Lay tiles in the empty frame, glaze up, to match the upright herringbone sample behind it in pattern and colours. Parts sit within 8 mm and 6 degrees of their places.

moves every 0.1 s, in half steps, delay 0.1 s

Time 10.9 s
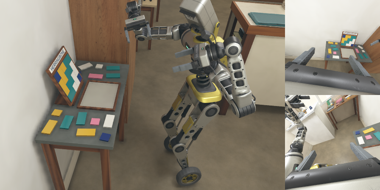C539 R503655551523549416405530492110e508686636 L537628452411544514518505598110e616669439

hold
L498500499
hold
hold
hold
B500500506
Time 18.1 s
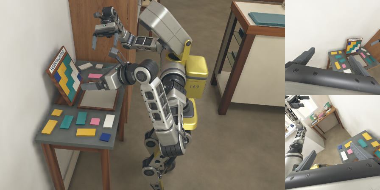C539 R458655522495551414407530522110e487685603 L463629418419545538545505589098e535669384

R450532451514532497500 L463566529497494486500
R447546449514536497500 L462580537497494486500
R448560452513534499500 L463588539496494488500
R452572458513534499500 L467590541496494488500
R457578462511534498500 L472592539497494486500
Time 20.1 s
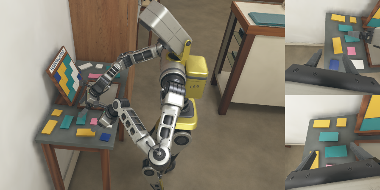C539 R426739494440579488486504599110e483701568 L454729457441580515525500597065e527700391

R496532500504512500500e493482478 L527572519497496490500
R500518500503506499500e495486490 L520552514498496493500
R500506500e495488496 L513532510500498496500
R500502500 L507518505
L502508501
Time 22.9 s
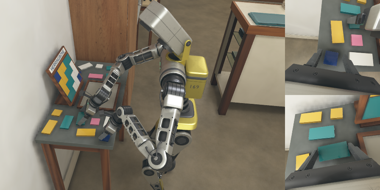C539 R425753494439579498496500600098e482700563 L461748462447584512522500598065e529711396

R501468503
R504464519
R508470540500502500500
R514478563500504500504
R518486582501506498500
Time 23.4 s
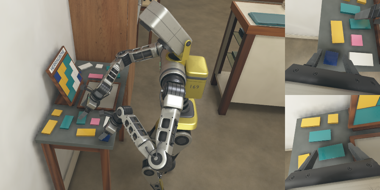C539 R426745500439579498497500600099e481697568 L461748462447584512522500598065e529711396

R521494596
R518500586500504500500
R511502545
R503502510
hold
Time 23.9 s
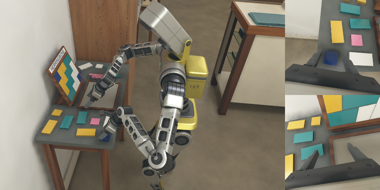C539 R430744519439579500500500600093e484697588 L461748462447584512522500598065e529711396

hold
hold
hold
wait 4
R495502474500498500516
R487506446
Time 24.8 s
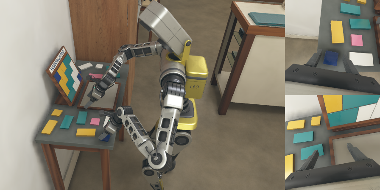C539 R430744519439580500500500600093e484697588 L461748462447584512522500598065e529711396

R482506418500498500500
R480504407500496500500
R485506423
R490510449
R495510474499498502500
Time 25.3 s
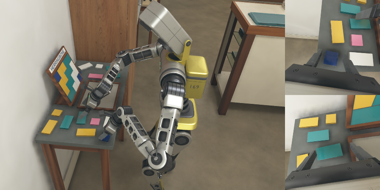C539 R426746499440580499498500600109e481698568 L461748462447584512522500598065e529711396

R497506490
R500504500
hold
hold
hold
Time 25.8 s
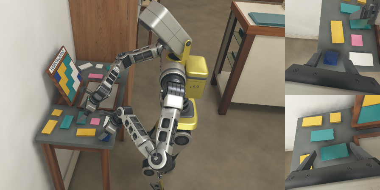C539 R425747495439579498497500600109e482698565 L461748462447584512522500598065e529711396

R499510502
R499522502499500497500
R499526502
R500520500
R500512500
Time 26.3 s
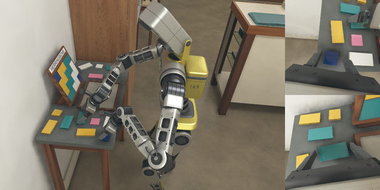C539 R425752496440580498497501600109e482700565 L461748462447584512522500598065e529711396

R500506500
hold
hold
R500500500500502500484
hold
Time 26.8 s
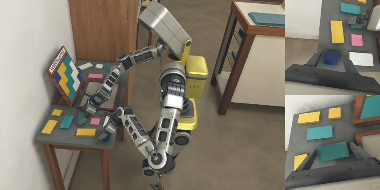C539 R425753496440580498497501600106e483701564 L461748462447584512522500598065e529711396

hold
hold
R500500500500500500494
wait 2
R500484500
R499468502
R504464519
R509468538500502500500
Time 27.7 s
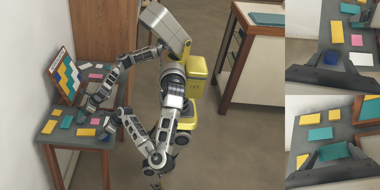C539 R425750496440580498497501600098e482699565 L461748462447584512522500598065e529711396

R513478561
R516486579500504500500
R520492593
R523498601502504501500
R522500603502504501500e526490594
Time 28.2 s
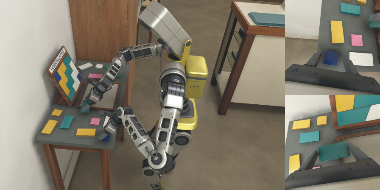C539 R429744514440580499500501600098e483698583 L461748462447584512522500598065e529711396

R523502601501504498500
R523500601501504498500
R523502601500504500500
R520504592500504500500
R516508575500504500500
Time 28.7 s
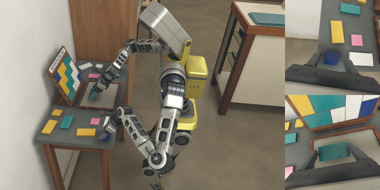C539 R435744542440580502503500600098e493696609 L461748462447584512522500598065e529711396

R511512554500504500500
R507514537
R504510519
R502506505
hold
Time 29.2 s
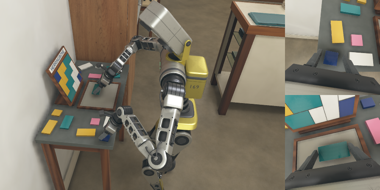C539 R438747556440580503506501600098e502695619 L461748462447584512522500598065e529711396

hold
hold
R500508500 L500510500
R501516498502502501500 L497520501
R501518498e496502494 L497522501
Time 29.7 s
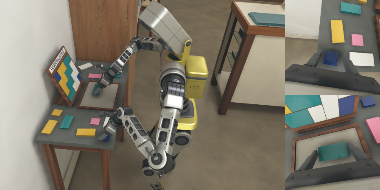C539 R438749556440580503506500600098e502696619 L461749462447584512522500598065e530711396

R500514500 L498520499
R500506500 L500514500
hold
R500504500 L500502500
R500504500500500500510 L500500500500498500476
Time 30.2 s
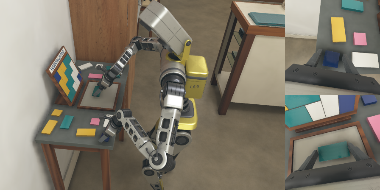C539 R438751556439579504507500600098e501696618 L460753462447584512522500598065e531712397

R500504500500500500508
hold
L500500500
hold
hold
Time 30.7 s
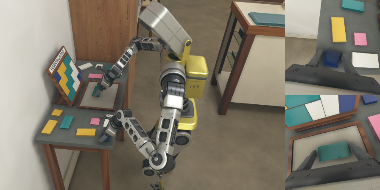C539 R438751556439579504507500600106e501696618 L460753462447584512521500598048e531713397

hold
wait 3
R500484500 L500484500
R500472504500500500503 L499468504
R498472521501506498500 L489464517
R495480541501512498500 L478470534500498500500
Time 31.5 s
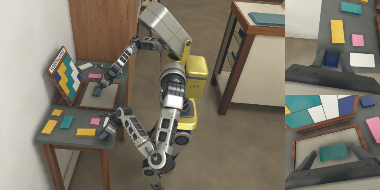C539 R438748557439579504507500600109e501695619 L460749463447584511521500598047e530712397

R489490567500520500500 L466478553498496499500
R488498587498524499500 L457484571500494500500
R484502601499524497500 L450492584500494500500
R480500606501524498500e531480531 L448498589500494500500e418524590
R477500609500526500500e529480526 L447500593500494500500e410494577
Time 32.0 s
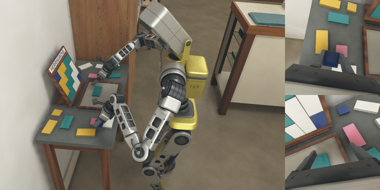C539 R434746578443581516527500596109e508692626 L449744481447584509517500599047e513724415

R475500608500526500500e524484520 L445498592e409472568
R471500607498526499500 L446498590502496501500e415460566
R468500605499524497500 L446500590502494501500e422452568
R464500604501524498500 L446500590502494501500e429446573
R457500599500526500500 L446500589502494501500e442450578
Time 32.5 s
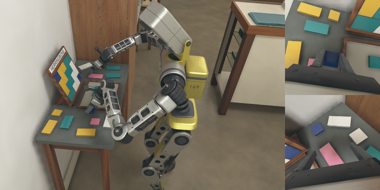C539 R426746608449581528549500587109e514688631 L433744506446584506511501599047e489717435

R447500593500526500500 L452504580502494501500e455456577
R439498586500524500500 L461508568501494498500e471466570
R436498565501524498500 L470512549e482476551
R438500545501524498500 L481516531502498501500e488480530
R450506524500520500500 L490512513e494488510
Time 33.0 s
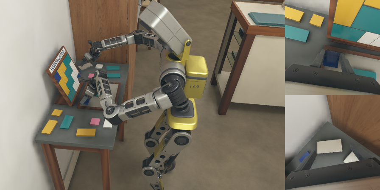C539 R411746631459582539569500573109e505688625 L422746524446584503507501600047e477706455

R466510510500514500500 L499506504
R482510502
R493506497502502501500
L500500500
hold
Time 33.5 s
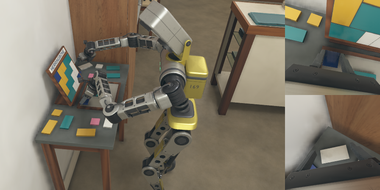C539 R404748633463582543575500566109e495689615 L422747525446584503506500600047e477704456

hold
hold
R502510501 L500508500
R502520501499500502500 L500518500501500498500
R501522498 L499518502
R501518498 L499512502
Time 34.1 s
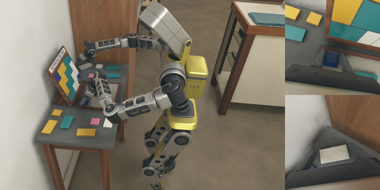C539 R404750633462582543575500566109e496690615 L421749526446584503506500600047e477705456

R498512499 L500508500
R500506500
hold
R500502500
hold
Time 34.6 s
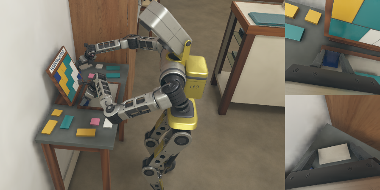C539 R404753633462582543575500566109e495691614 L421751526446584504506500600047e477706457

R500500500500500500483 L500502500500500500510
L500502500500500500509
hold
hold
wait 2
R500482500 L500484500
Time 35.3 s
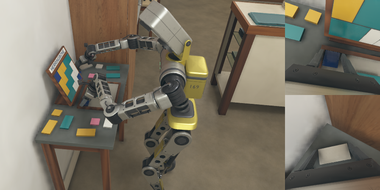C539 R404753633462582543575500566098e495692614 L421751526446584504506500600056e477706457

R501466496 L499470497500500500540
R512464485500508500500 L493472484502500501540
R523470473500516500500 L487480467501500503532
R535478454500522500500 L481490450
R547484441500526500500 L473496436500500504500
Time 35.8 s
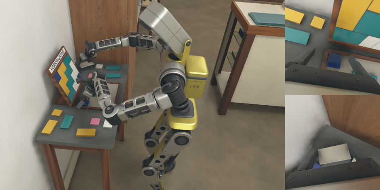C539 R408746628465582546580501560098e497689617 L419745521445584504506499600109e477704453

R555492429501528498500 L469500426500502504500
R560498422501530498500 L467500419500502504500
R561502421498530499500 L466500416500500504500
R563502421498528499500 L467500419500500504500
R563502419501528498500 L471498426500502504500
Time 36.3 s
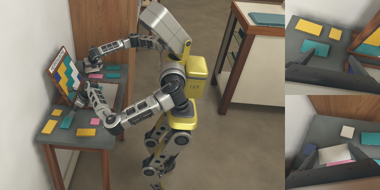C539 R424744609478582553593501536098e497690616 L411745499442581505507499600109e479703436

R561502419501530498500e480506473 L474500439500502504500
R560502418498530499500e474488473 L481508456
R559502420498530499500e472478472 L487512472499500502500
R556504427501530498500e472480468 L495510485
R548508437501528498500e476482469 L500508494
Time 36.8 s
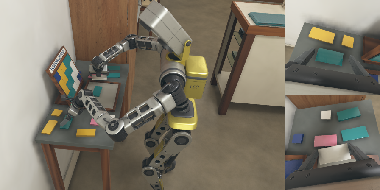C539 R440744587494582557600501510098e492689610 L405747486440580506508499600109e483702427

R535512454498522499500e479484472
R522514470498516499500e485488479
R511510487500510500500e492492488
R504506495e494490493
Re498494499
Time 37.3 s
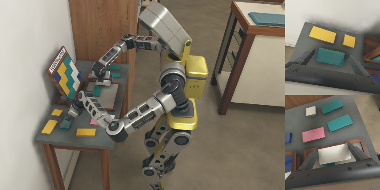C539 R448747578503582558600501494098e487686604 L406747486440580505508500600109e483702426

hold
hold
R498510499 L498510499
R499518497499500497500 L498520499499502502500
R499518497 L500524500
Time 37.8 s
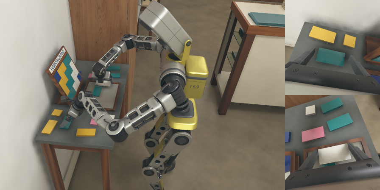C539 R447749578503582557600500494098e487685603 L405749486440580505508500600109e483702426

R499514497 L500520500
R499508497 L500514500
L500506500
hold
R500504500500500500510 L500500500500500500483
